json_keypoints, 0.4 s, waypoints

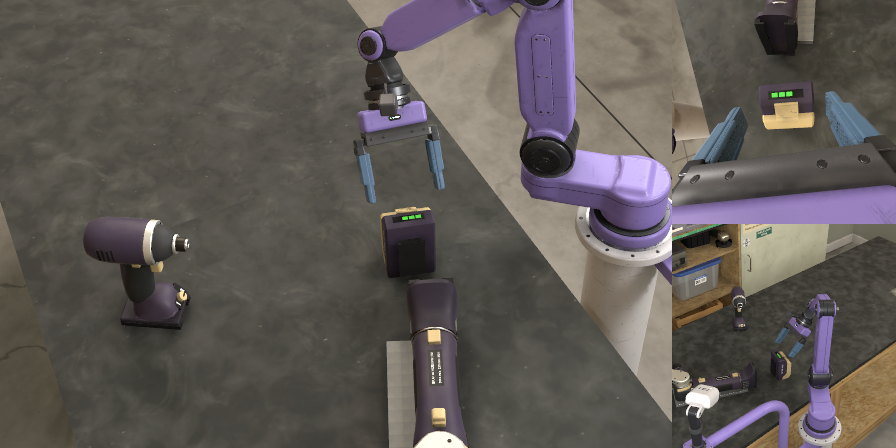R 328 -122 1098, 12 61 -78, 98 -19 1, 94. Camera 809 956 2290, -22 -65 -73, -92 40 -7
{"arm": {"points": [312.7, -195.3, 1192.0, 271.7, -111.5, 1097.4, 383.5, -133.4, 1098.2]}}

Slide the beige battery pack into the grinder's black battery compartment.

{"arm": {"points": [314.3, -206.0, 1187.2, 271.0, -122.8, 1093.1, 383.2, -142.7, 1093.0]}}
